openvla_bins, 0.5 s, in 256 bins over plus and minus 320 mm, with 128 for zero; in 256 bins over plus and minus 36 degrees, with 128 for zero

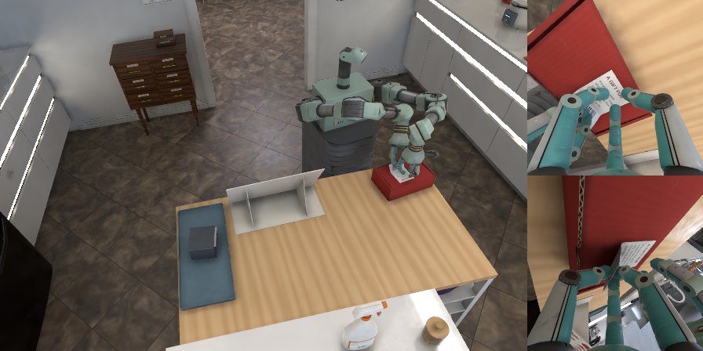R 630 -51 1735, -7 99 13, 6 14 -99, 0, tips 0 -14 144, 4 -2 146, -6 1 146. L 661 -15 1677, 8 69 72, 33 66 -67, 22, tips 0 19 147, 16 -9 147, -16 -9 146. Base. Camera 1370, -8 -69 -72

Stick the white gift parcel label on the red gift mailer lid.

128 128 128 128 128 128 13 128 129 128 128 128 128 128 128 127 129 135 136 128 128 128 40 128 128 128 128 128 128 128 128 128 128 128 128
